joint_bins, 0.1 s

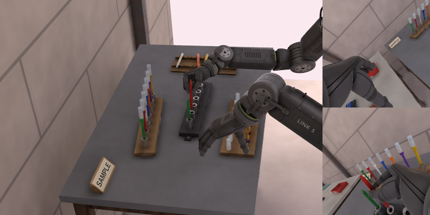R joints 19 28 -20 94 90 -43 24, 550 -81 940, -7 96 -26, 100 7 0, 0, tips 12 30 105, 13 47 106, 6 37 56, -8 34 50, -18 34 45. L joints -66 73 94 125 88 -81 18, 363 437 1117, 0 0 -100, -100 0 0, 81, tips 13 10 103, 18 -89 104, 3 -90 105, -11 -90 102, -24 -88 86. Torso joints 726. Base. Camera 217 1435 1929, 23 -80 -56, -97 -22 -9

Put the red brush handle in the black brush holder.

128 126 127 124 129 128 126 1 128 128 128 128 128 128 128 128 128 128 128 128 128 128 128 128 128 128 128 128 128 128 255 128 128 128 128 128 128 128 128 128 128 128 128 128 128 128 128 128 128 128
